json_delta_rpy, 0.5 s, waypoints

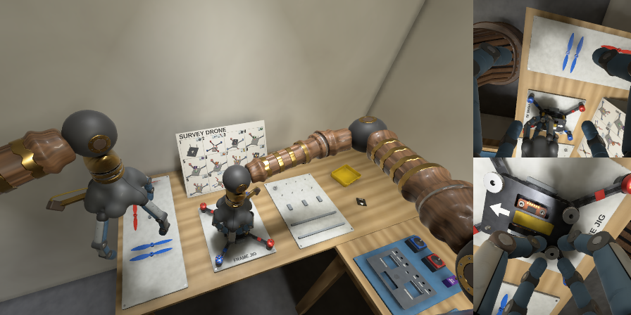R 516 2 88, 0 0 -100, -93 37 0, 30, tips 0 -25 179, 25 0 179, 0 25 178, -24 0 178. L 495 293 320, 0 0 -100, 54 84 0, 150, tips 0 85 179, 85 0 179, 0 -85 179, -85 0 179. Base. Camera 116 170 852, 68 -28 -68, -33 -94 6

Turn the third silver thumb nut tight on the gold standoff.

{"right": {"position": {"x": 0.0, "y": 0.0, "z": 0.3}, "rotation": {"roll": -0.2, "pitch": 0.1, "yaw": 55.0}, "thumb": {"thumb_x": 0.0, "thumb_y": -0.1, "thumb_z": 0.0}, "index": {"index_x": 0.1, "index_y": 0.0, "index_z": 0.0}, "middle": {"middle_x": -0.1, "middle_y": -0.6, "middle_z": 0.0}, "ring": {"ring_x": -0.1, "ring_y": 0.0, "ring_z": 0.0}}, "left": {"position": {"x": 0.1, "y": 0.5, "z": -0.1}, "thumb": {"thumb_x": 0.0, "thumb_y": 0.2, "thumb_z": 0.0}, "index": {"index_x": 0.3, "index_y": 0.0, "index_z": 0.0}, "middle": {"middle_x": 0.0, "middle_y": -0.4, "middle_z": 0.0}, "ring": {"ring_x": -0.4, "ring_y": 0.0, "ring_z": 0.0}}, "base": {"forward": 0.1, "left": 0.1, "turn_left": 0.0}}
